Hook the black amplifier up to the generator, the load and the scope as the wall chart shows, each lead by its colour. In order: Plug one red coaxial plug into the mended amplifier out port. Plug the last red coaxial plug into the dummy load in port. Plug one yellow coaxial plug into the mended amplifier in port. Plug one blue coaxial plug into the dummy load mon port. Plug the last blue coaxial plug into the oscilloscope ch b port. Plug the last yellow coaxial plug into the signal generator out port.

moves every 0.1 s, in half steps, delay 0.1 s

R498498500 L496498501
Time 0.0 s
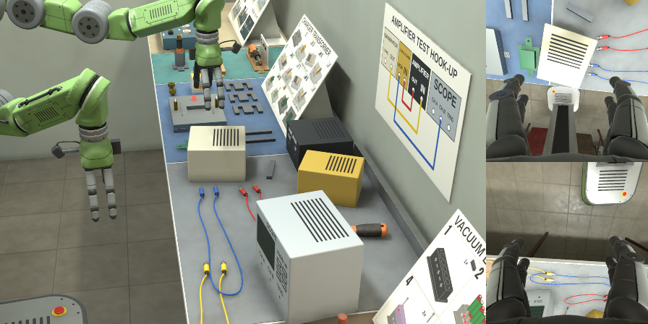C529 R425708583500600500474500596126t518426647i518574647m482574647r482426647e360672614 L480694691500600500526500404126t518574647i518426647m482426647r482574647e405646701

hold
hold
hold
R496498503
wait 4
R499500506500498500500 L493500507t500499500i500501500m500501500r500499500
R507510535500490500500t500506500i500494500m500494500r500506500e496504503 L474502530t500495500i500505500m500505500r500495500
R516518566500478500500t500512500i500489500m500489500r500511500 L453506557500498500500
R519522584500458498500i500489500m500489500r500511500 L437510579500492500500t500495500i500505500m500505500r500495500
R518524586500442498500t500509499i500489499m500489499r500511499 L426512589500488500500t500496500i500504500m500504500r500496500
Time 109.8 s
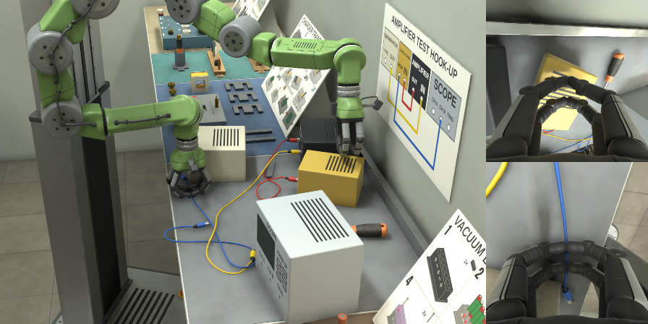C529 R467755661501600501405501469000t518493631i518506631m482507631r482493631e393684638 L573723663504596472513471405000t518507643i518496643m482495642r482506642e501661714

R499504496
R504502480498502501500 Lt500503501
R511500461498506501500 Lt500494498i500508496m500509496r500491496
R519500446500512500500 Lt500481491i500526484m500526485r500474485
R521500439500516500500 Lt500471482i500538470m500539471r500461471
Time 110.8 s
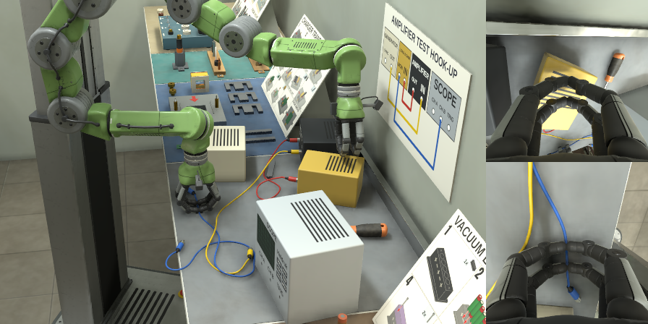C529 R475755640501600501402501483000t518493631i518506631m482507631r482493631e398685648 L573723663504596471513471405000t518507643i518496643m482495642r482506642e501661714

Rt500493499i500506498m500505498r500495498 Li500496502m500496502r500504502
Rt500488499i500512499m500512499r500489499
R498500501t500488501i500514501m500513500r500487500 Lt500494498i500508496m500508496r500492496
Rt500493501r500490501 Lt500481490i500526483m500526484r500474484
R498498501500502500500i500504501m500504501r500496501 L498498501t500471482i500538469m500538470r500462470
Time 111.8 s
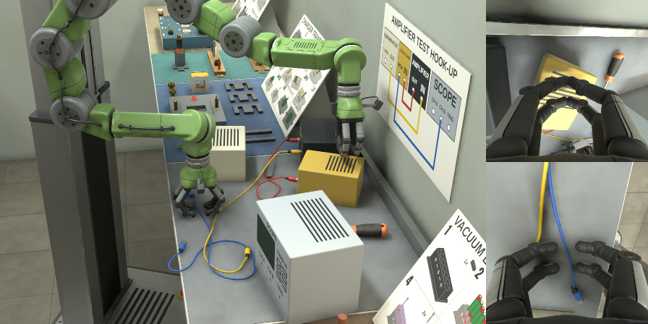C529 R475755638500600500401500483023t518480631i518519631m482520631r482480631e399685648 L574723663504596472513471405000t518507643i518496643m482496642r482506642e501661714

R492500539 Lt500504501m500496502r500504502
R490500546 Lt500503501i500496502
R490500546 Lt500494498i500508496m500508496r500491496
R490500546m500499500 Lt500481491i500526484m500526484r500474485
R490500543 Lt500471482i500538469m500538470r500461471
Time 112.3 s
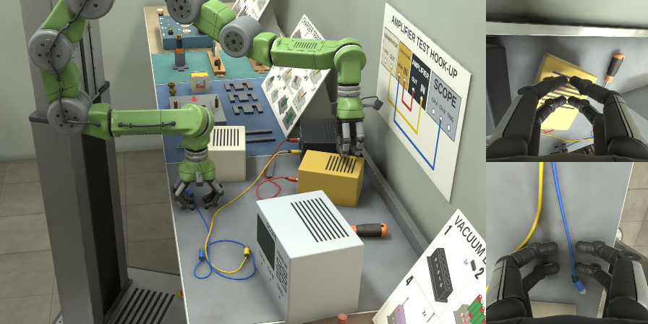C529 R474755649501600500401500483023t518480631i518519631m482520631r482480631e396685644 L573723663504596472513471405000t518509643i518496644m482494643r482507643e501661714

R494500527 Lt500476486i500532476m500532476r500468477
Lt500484490i500524484m500524484r500476484
Lt500491495i500515492m500515492r500485492
Lt500498498i500506497m500506497r500494497
Lt500505501i500496502m500496502r500504502
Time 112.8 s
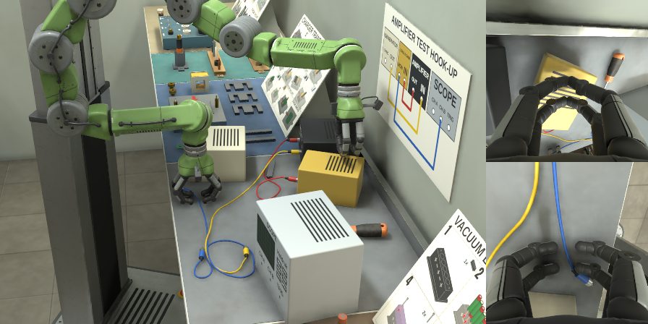C529 R473755653500600500401500483023t518481631i518519631m482519631r482480631e396685643 L573723663504596472513471405000t518507643i518496643m482495643r482506643e501661714

Li500495502m500496502r500504502
R498496501m500501500 Lt500503501i500496502
R498486501t500500499 Lt500494498i500508496m500509496r500492496
R498480501500496500500 Lt500481491i500526484m500526484r500474484
R495486507500484500500 Lt500471482i500538469m500538470r500462470
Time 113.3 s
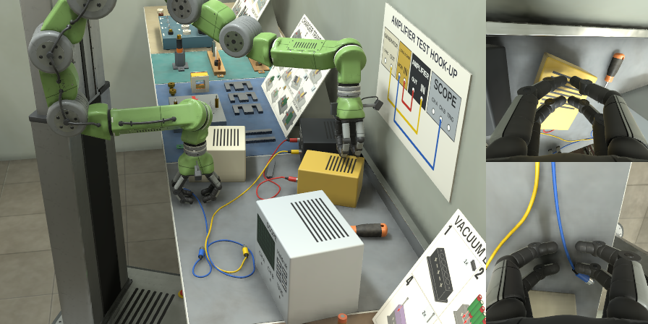C529 R473753653500600501401501483023t518481631i518519631m482520631r482480631e396685643 L574723663504596472513471405000t518509643i518495644m482494643r482507643e501661714

R491494511500472500500 Lt500477486i500532476m500532476r500467477
R489500512498466501500t500500501 Lt500484491i500524485m500524485r500476485
R489500512498466501500 Lt500491495i500515492m500515492r500485492
R489500512500466500500 Lt500498499i500506498m500506498r500494498
R489500512502466499500 Lt500505501i500496502m500496502r500504502
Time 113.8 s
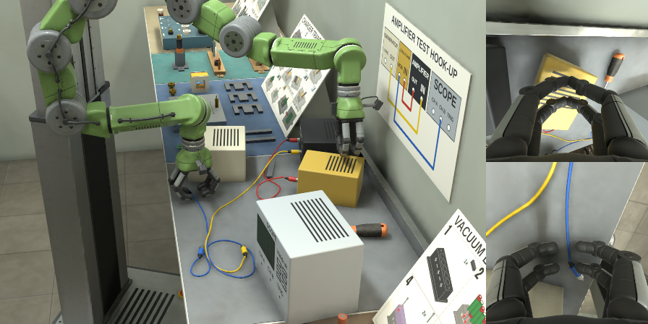C529 R471752656500600500410500457023t518481631i518519631m482520631r482480631e395684641 L573723663504596472513471405000t518507643i518496643m482495643r482506642e501661714

R489500512500466500500 Lt500504501r500504502
R491502511500470500500 Lt500503501m500497501
R492510507500482500500 Lt500494498i500508496m500509496r500492496
R497516503 Lt500481490i500526484m500526484r500474484
Lt500471482i500538470m500538471r500462471
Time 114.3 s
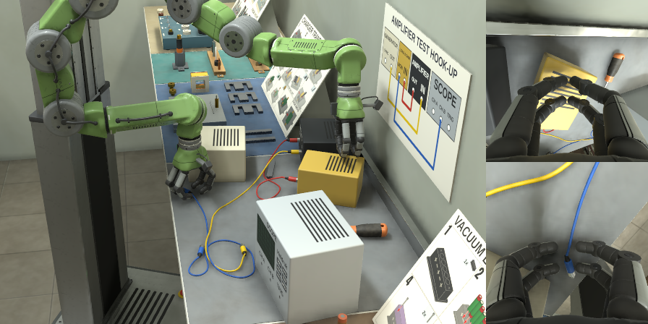C529 R469754658500600500423500436023t518481631i518519631m482520631r482480631e394684640 L573723663504596472513471405000t518509643i518496644m482494643r482507643e501661714

R498502501 Lt500476485i500532476m500532476r500467476
Lt500484491i500523485m500524485r500476485
Lt500491495i500515492m500515492r500485492
Lt500498498i500506497m500506497r500494497
Lt500505501i500496502m500496502r500504502
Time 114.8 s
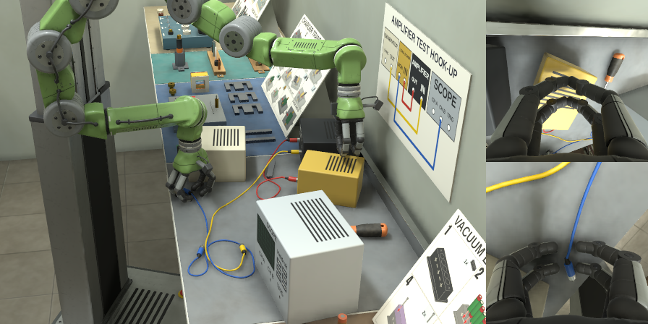C529 R469755658500600500423500437023t518481631i518519631m482520631r482480631e394684640 L573723663504596472513471405000t518507643i518497643m482496643r482506643e501661714

R497500500 Lt500504501i500495502m500496502r500504502
R494502502500502500500
R491502502500504500500 Lt500494498i500508496m500508496r500491496
R493504501 Lt500481491i500526484m500526484r500474484
R497506500 Lt500471482i500538470m500538470r500461471
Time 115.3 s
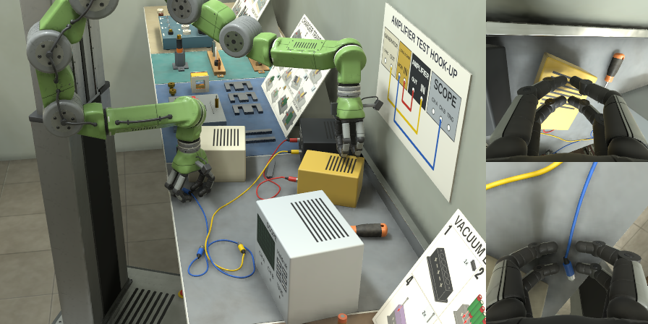C529 R468755658500600500422500438023t518481631i518519631m482520631r482480631e393684640 L574723663504596472513471405000t518509643i518496644m482494643r482507643e501661714

Lt500476486i500532476m500532476r500467477
Rm500499500 Lt500484491i500524485m500524485r500476485
R497504500500500500500t500505500i500495500m500495500r500505500 Lt500491495i500515492m500515492r500485492
Lt500498498i500506497m500506497r500494497
Rm500495500 Lt500505502i500496502m500496502r500504502
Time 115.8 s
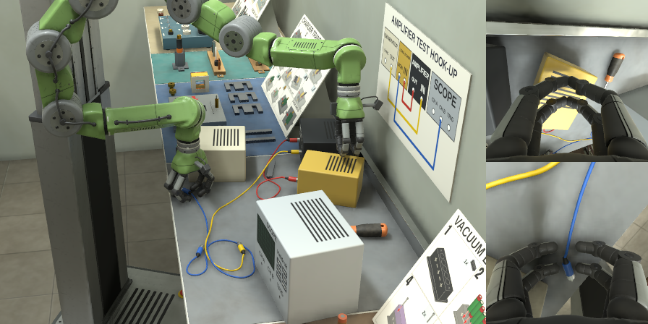C529 R468755658500600500422500438019t518483630i518518630m482518630r482482630e393684640 L573723663504596472513471405000t518507643i518496643m482495643r482506643e501661714

R498504501t500503500i500495500m500495500r500505500 Lt500504501r500504502
Ri500495500m500495500r500505500 Lt500503501i500496502
Rt500502500 Lt500494497i500508496m500509496r500492496
Rt500503500i500496500m500501500r500499500 Lt500481490i500526484m500526484r500474484
Rt500504500i500496500m500501500r500499500 Lt500471482i500538469m500538470r500462470
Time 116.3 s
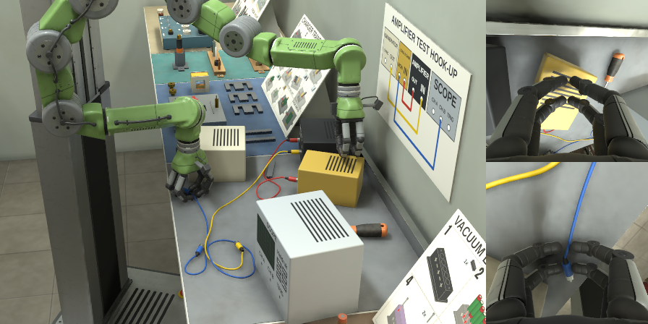C529 R468755658500600500422500438009t518487630i518512630m482514630r482487630e393684640 L573723663504596472513471405000t518508643i518495644m482494643r482507643e501661714

Ri500496500 Lt500477486i500532476m500532476r500467477
Rt500503501i500496501 Lt500484491i500524484m500524484r500476485
Rt500503501i500496501 Lt500491495i500515491m500515491r500485492
Rt500504501i500495501 Lt500498499i500506498m500506498r500494498
Rt500504500i500495500 Lt500505502i500496502m500496502r500504502
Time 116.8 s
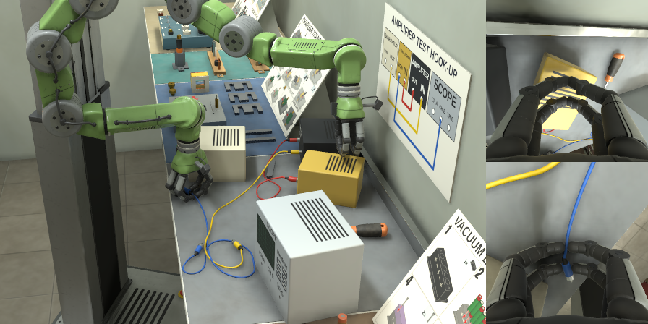C529 R468755658500600500422500438002t518491631i518508631m482514630r482486630e393684640 L573723663504596472513471405000t518506643i518496643m482495643r482506642e501661714

Ri500494499 Li500496502m500496502r500504502
Rt500501499i500497499m500499500r500502500
Rt500503498i500494497m500495498r500505498 Lt500494497i500508496m500508496r500491496
Rt500505496i500491494m500492496r500508496 Lt500481490i500526484m500526484r500474484
Ri500490495m500492496r500508496 Lt500471482i500538470m500538471r500462471
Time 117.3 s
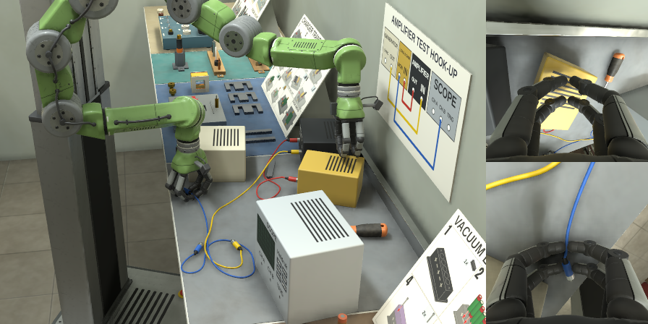C529 R468755658500600500422500438000t518491631i518508631m482513630r482487630e393684640 L573723663504596472513471405000t518508643i518495644m482494643r482507643e501661714

Lt500477486i500532476m500533476r500468477
Lt500484490i500524484m500524484r500476485
Lt500491495i500515492m500515492r500485492
Lt500498498i500506497m500506497r500494497
Lt500505502i500496502m500496502r500504502
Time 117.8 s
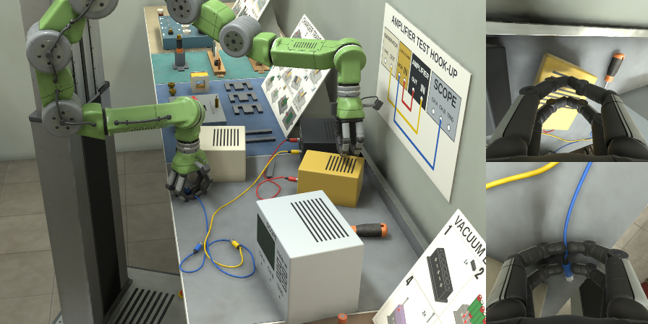C529 R468755658500600500422500438000t518492630i518507630m482512629r482488630e393684640 L573723663504596472513471405000t518507643i518496643m482495643r482506642e501661714

Li500496502m500496502r500504502
Li500496502
Lt500495498i500506497m500507497r500493497
Lt500482491i500525485m500525485r500475486
Lt500471482i500538470m500538471r500462472
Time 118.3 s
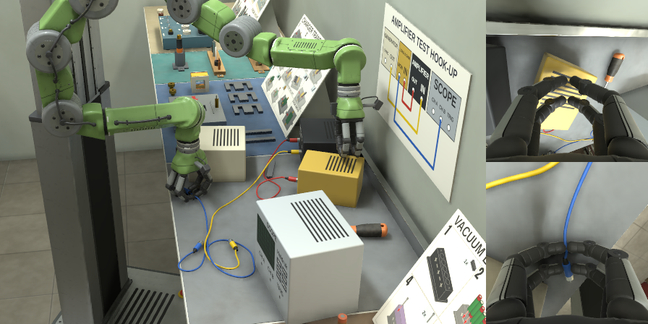C529 R468755658500600500422500438000t518492630i518507630m482512629r482488630e393684640 L573723663504596472513471405000t518509644i518495644m482494644r482507643e501661714

Lt500477486i500531477m500532477r500468477
Lt500484491i500523485m500524485r500477485
Lt500491495i500514492m500515492r500486492
Lt500498499i500505498m500505498r500495498
Lt500505501i500496502m500496502r500504502
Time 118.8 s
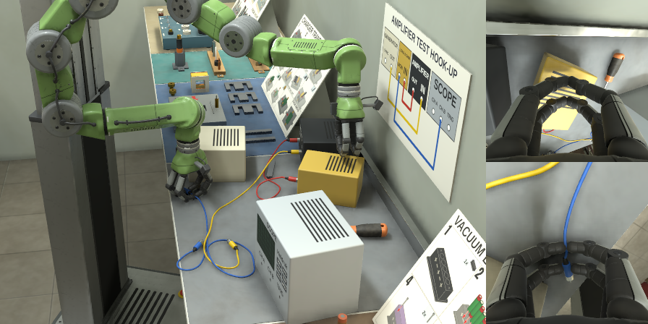C529 R468755658500600500422500438000t518492630i518507630m482512629r482488630e393684640 L573723663504596472513471405000t518507643i518496643m482495643r482506643e501661714

Li500496502
Lr500503501
Lt500497500i500503499m500504499r500497499
Lt500484493i500522488m500522488r500478488
Lt500473484i500536473m500536474r500464474
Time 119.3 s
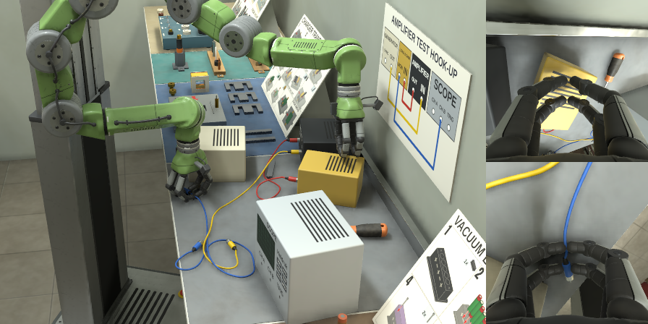C529 R468755658500600500422500438000t518492630i518507630m482512629r482488630e393684640 L573723663504596472513471405000t518509644i518494645m482493644r482508644e501661714

Lt500474483i500535472m500535472r500465473
Lt500482489i500527481m500527481r500473482
Lt500489493i500518489m500518489r500482489
Lt500496497i500509495m500509495r500491495
Lt500502501i500499501m500499501r500501501
